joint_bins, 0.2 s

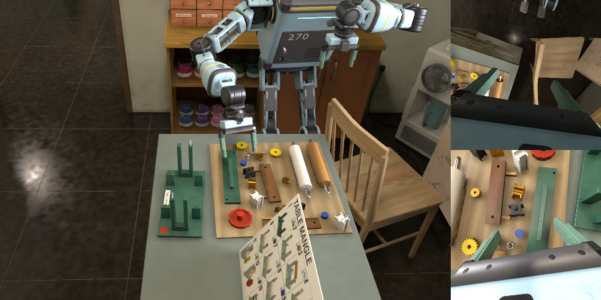R joints 89 53 -66 76 -113 57 7, 672 -417 80, 53 6 -85, 23 -97 7, 110. L joints 128 13 -82 97 -76 99 -95, 433 1 286, 0 0 -100, 0 100 0, 110. Torso joints 423. Base. Camera 1855 -695 1128, -74 14 -65, 16 99 4

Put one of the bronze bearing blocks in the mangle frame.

143 116 107 115 115 118 166 255 128 128 128 128 128 128 128 255 127 128 128 128
